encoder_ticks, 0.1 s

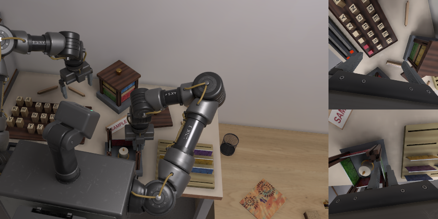R joints 116 20 -109 133 -67 12 6, 388 -143 90, 0 -1 -100, 25 -97 1, 20. L joints 133 12 -130 96 -57 39 -138, 541 150 200, 0 0 -100, 78 -62 0, 110. Torso joints 719. Base. Camera -410 -260 1266, 65 3 -76, 15 -98 10
3369,2277,803,3557,1291,2179,2115,20,3559,2188,574,3139,1399,2488,473,110,719,0,0,2048

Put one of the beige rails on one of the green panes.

3418,2323,793,3518,1282,2242,1989,28,3558,2186,573,3137,1399,2489,473,110,719,0,0,2048
